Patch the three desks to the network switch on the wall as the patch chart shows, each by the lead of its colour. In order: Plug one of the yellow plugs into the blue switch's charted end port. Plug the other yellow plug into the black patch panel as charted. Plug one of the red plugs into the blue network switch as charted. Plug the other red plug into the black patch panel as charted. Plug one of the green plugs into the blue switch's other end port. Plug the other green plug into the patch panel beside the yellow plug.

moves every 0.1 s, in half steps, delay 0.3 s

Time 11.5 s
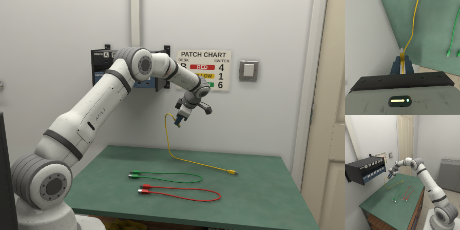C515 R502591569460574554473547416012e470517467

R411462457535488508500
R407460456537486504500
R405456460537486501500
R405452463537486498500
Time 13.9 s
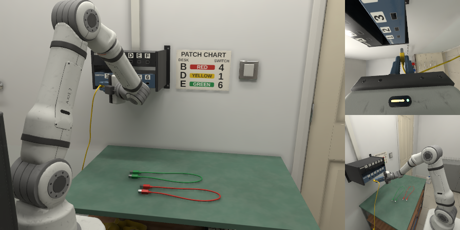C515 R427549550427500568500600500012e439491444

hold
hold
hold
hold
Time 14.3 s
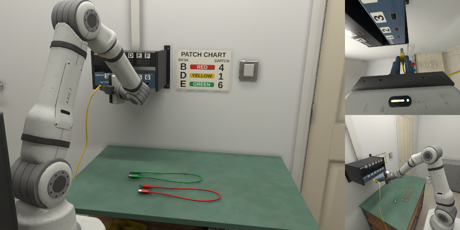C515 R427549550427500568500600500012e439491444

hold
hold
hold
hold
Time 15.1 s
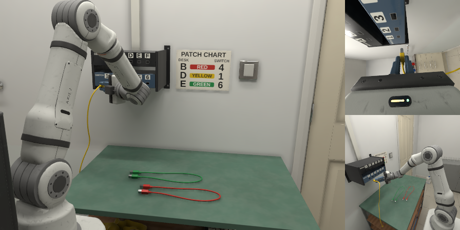C515 R427549550427500568500600500012e439491444

hold
hold
hold
hold
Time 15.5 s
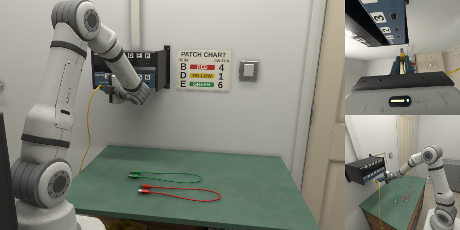C515 R427549550427500568500600500012e439491444

hold
hold
hold
hold
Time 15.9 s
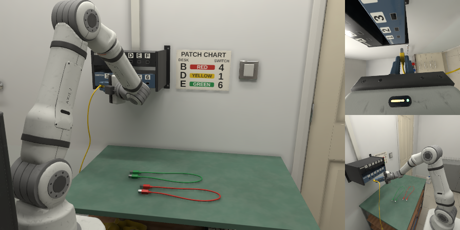C515 R427549550427500568500600500012e439491444

hold
hold
hold
R500486497
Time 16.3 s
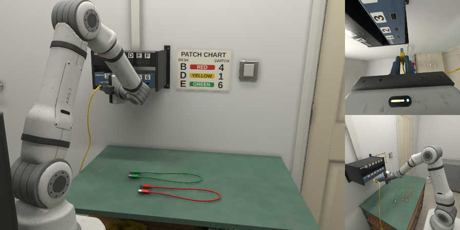C515 R427549550427500568500600500012e439491444

R503470494
R506450492
R507438490
R510422488
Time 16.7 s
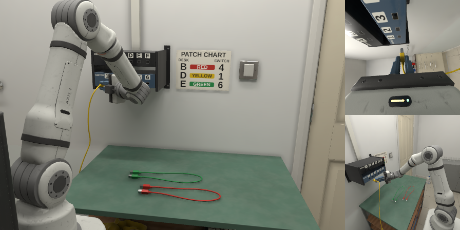C515 R427546550427500568500600500012e439490443

R513412485
R519408482
R525408482
R529410481
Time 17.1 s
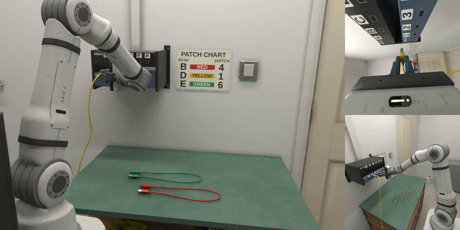C515 R429531547427500568500600500012e436487434

R533410480
R540416479
R549422479
R556436478
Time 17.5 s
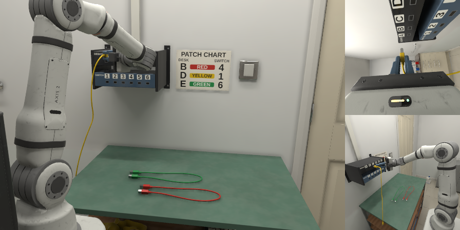C515 R435513544426500568500600500012e433485427

R559452481
R557470485
R551486488
R543500490
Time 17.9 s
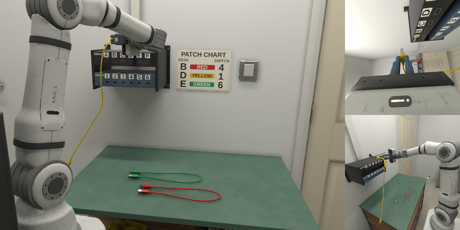C515 R444501540427500568500600500012e434485425

R533504494
R517504498
R506502500
hold
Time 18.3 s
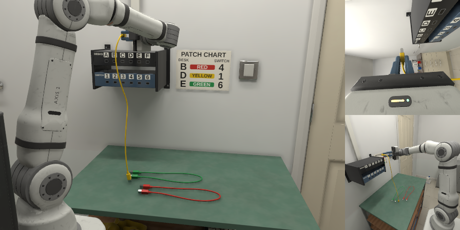C515 R454498537426500568500600500012e437486426

hold
hold
hold
hold
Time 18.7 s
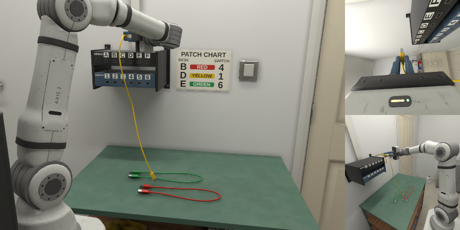C515 R455499537426500568500600500012e439486427

hold
hold
hold
hold
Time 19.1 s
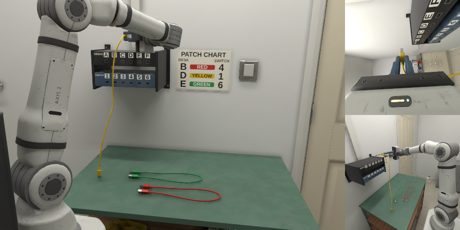C515 R455499537427500568500600500012e439486427

hold
hold
hold
hold
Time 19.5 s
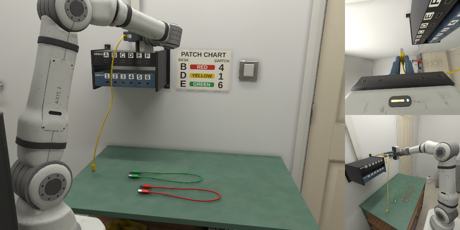C515 R455499537427500568500600500012e439486427

hold
hold
hold
hold
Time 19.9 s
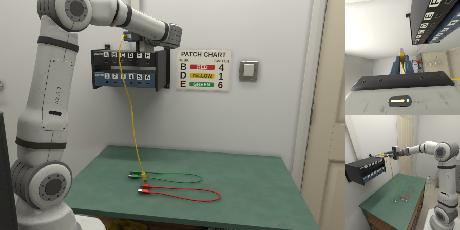C515 R455499537426500568500600500012e439486427

hold
hold
hold
hold
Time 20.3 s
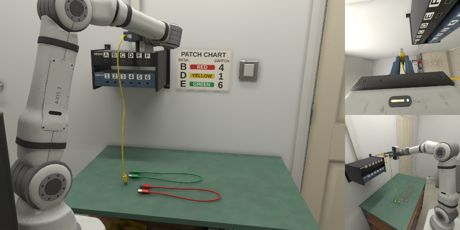C515 R455499537426500568500600500012e439486427

hold
hold
hold
hold
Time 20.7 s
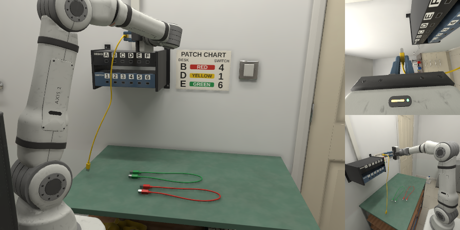C515 R455499537427500568500600500012e439486427

hold
hold
hold
hold
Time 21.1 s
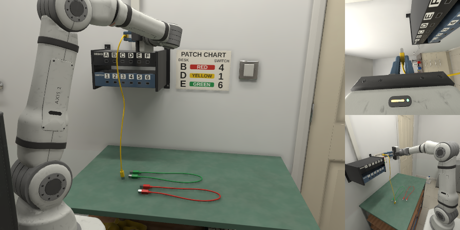C515 R455499537427500568500600500012e439486427

hold
hold
hold
hold
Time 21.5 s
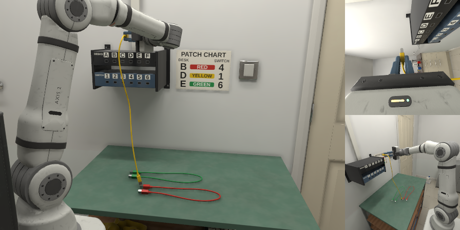C515 R455499537426500568500600500012e439486427

hold
hold
hold
hold
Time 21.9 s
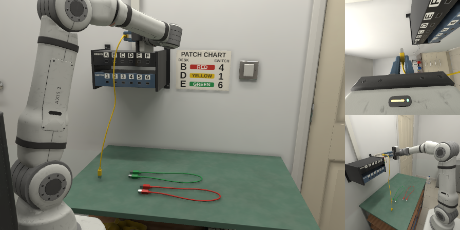C515 R455499537427500568500600500012e439486427

hold
hold
hold
hold
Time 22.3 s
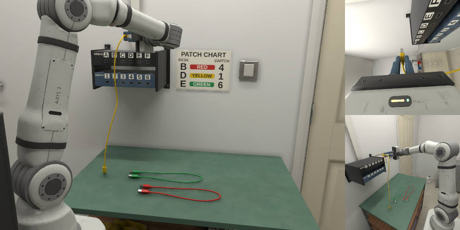C515 R455499537427500568500600500012e439486427

hold
hold
hold
hold
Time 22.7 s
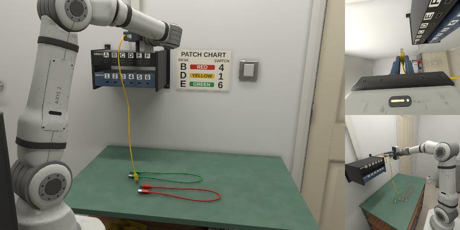C515 R455499537427500568500600500012e439486427

hold
hold
hold
hold
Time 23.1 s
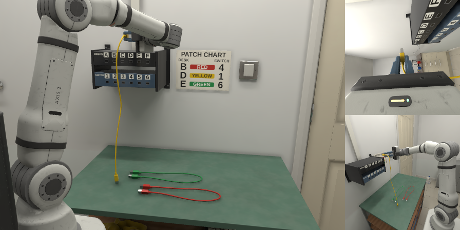C515 R455499537427500568500600500012e439486427

hold
hold
hold
hold
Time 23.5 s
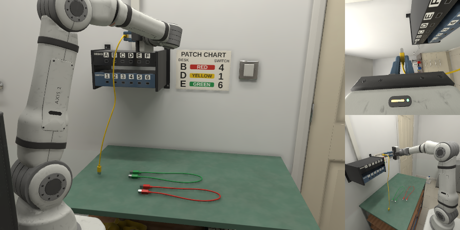C515 R455499537427500568500600500012e439486427

hold
hold
hold
hold
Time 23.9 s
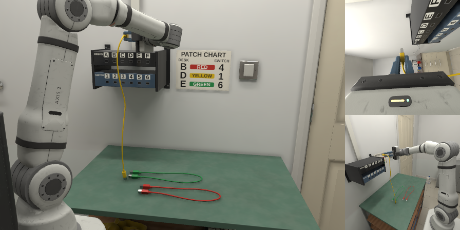C515 R455499537427500568500600500012e439486427

hold
hold
hold
hold
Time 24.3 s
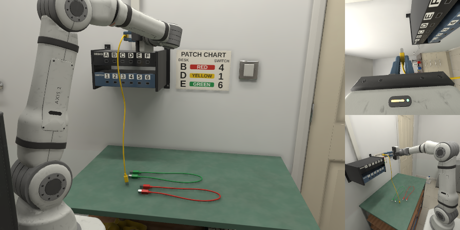C515 R455499537427500568500600500012e439486427

hold
hold
hold
hold
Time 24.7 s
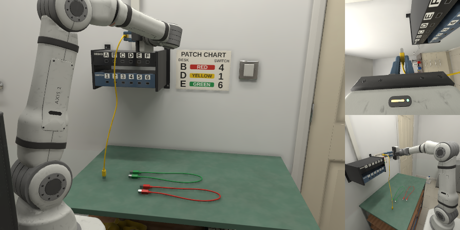C515 R455499537427500568500600500012e439486427

hold
hold
hold
hold
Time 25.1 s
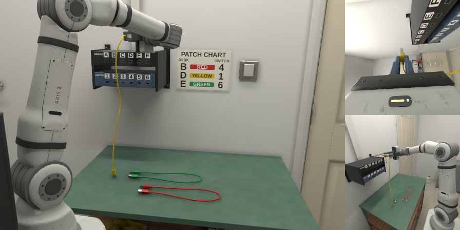C515 R455499537427500568500600500012e439486427

hold
hold
hold
hold
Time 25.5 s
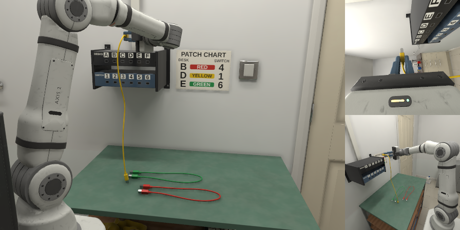C515 R455499537427500568500600500012e439486427

hold
hold
hold
hold
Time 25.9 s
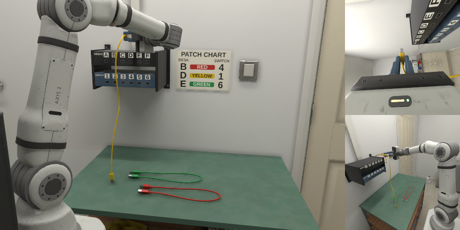C515 R455499537427500568500600500012e439486427

hold
hold
hold
hold
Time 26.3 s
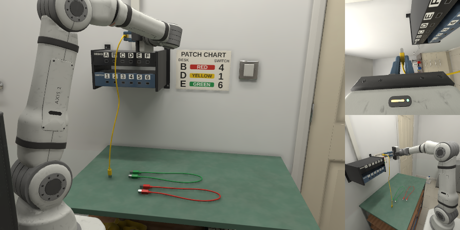C515 R455499537427500568500600500012e439486427

hold
hold
hold
hold
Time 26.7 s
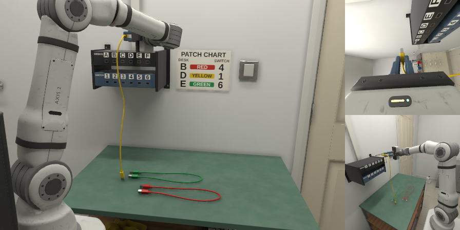C515 R455499537427500568500600500012e439486427

hold
hold
hold
hold
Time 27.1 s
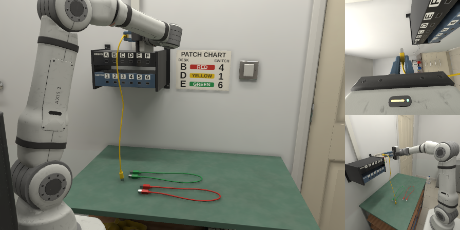C515 R455499537427500568500600500012e439486427

hold
hold
hold
hold
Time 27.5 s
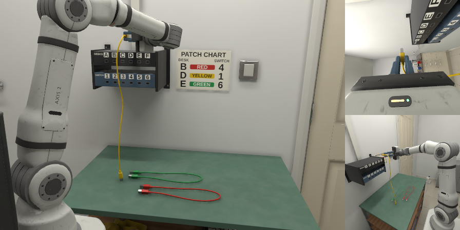C515 R455499537427500568500600500012e439486427

hold
hold
hold
hold
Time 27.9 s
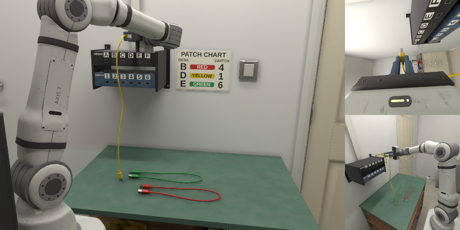C515 R455499537427500568500600500012e439486427

hold
hold
hold
hold
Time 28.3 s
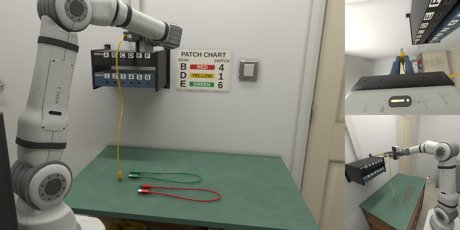C515 R455499537427500568500600500012e439486427

hold
hold
hold
hold
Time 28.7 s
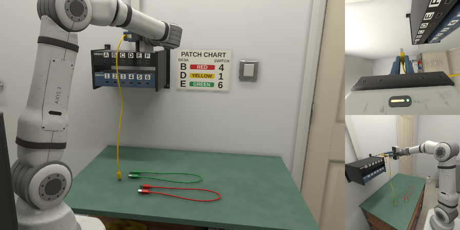C515 R455499537427500568500600500012e439486427

hold
R496510501
R490522504
R483534508
R480542511
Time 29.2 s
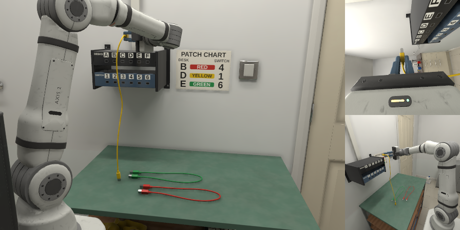C515 R455499537427500568500600500012e439486427

R474554513
R471562513
R467564514
R466566516
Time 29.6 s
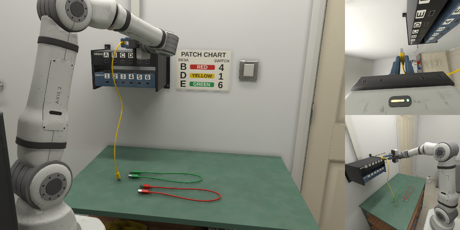C515 R451508539427500568500600500012e438486428

R466566516
R464566517
R463564519
R461564520
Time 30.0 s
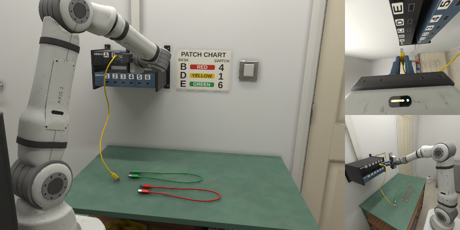C515 R445520542427500568500600500012e438486430

R464562523
R465558524
R465552524
R467546526
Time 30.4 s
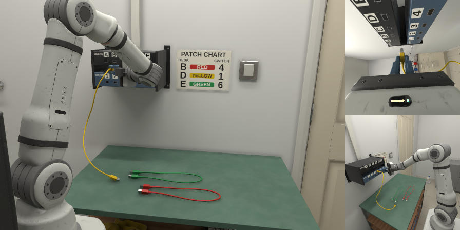C515 R436534547427500568500600500012e439488437

R472536526
R477528525
R482520522
R485514516
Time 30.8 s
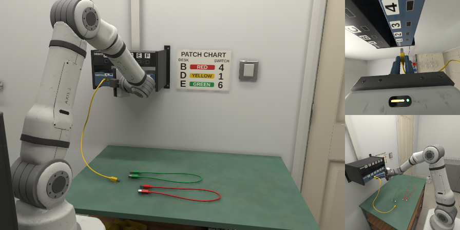C515 R430544552427500568500600500012e440491444

R493506510
hold
hold
hold
